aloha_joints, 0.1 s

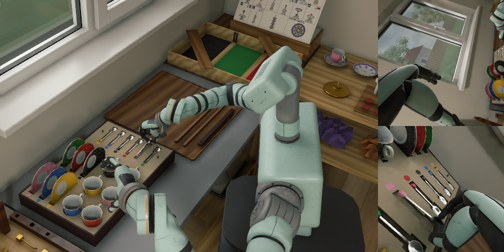R joints 36 57 -31 121 64 -110 107, 501 -277 70, 0 0 -100, 93 -36 0, 4, tips 15 26 91, 15 49 92, 5 38 53. L joints 33 85 22 109 137 -72 -16, 471 310 451, 59 -26 -77, -30 81 -50, 81, tips 13 10 103, 18 -89 104, 3 -90 105. Torso joints 196. Camera 241 1026 1259, 7 -77 -64, -99 -15 7
[0.579, 1.486, 0.392, 1.896, 2.396, -1.264, -0.278, 1.00, 0.013, 0.010, 0.103, 0.018, -0.089, 0.104, 0.003, -0.090, 0.105, 0.635, 0.999, -0.537, 2.105, 1.110, -1.923, 1.865, 0.05, 0.015, 0.026, 0.091, 0.015, 0.049, 0.092, 0.005, 0.038, 0.053, 0.196]

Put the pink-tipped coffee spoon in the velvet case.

[0.579, 1.486, 0.393, 1.896, 2.396, -1.264, -0.278, 1.00, 0.013, 0.010, 0.103, 0.018, -0.089, 0.104, 0.003, -0.089, 0.105, 0.631, 0.979, -0.552, 2.089, 1.084, -1.930, 1.889, 0.00, 0.015, 0.033, 0.088, 0.016, 0.043, 0.088, 0.005, 0.038, 0.053, 0.196]
